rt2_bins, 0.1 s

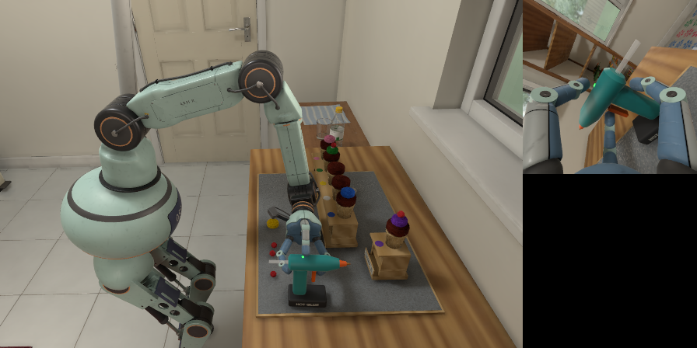R 404 -302 877, -10 -99 -5, -1 5 -100, 66, tips 0 -41 146, 36 20 146, -36 20 147. Base. Camera 305 -843 1487, 1 83 -56, 100 -3 -3

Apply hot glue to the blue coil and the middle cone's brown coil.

0 128 128 128 128 128 128 154 128 128 128 128 128 128 128 128 128 128 128 128
